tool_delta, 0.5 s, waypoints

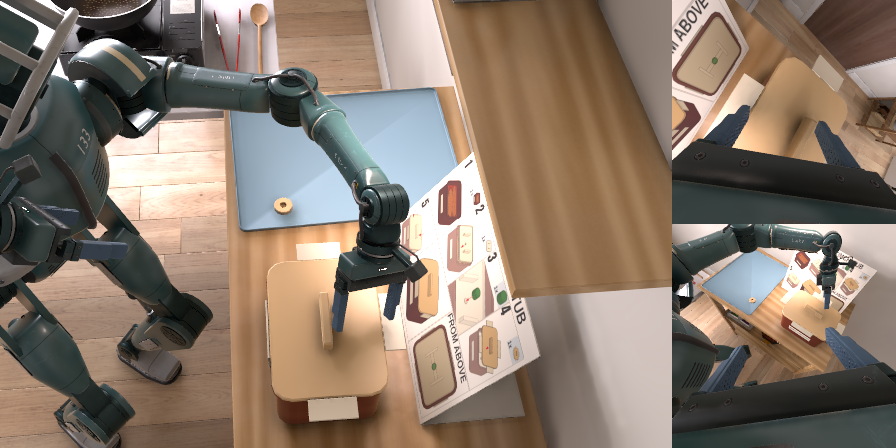R -295 893 587, 63 67 39, 71 -30 -63, 110. L 94 1150 602, -10 87 -48, -87 -31 -39, 92. Base. Camera 1340, 3 82 56, 100 -4 0

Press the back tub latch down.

R500500500 L491470538492501486500 B500500500
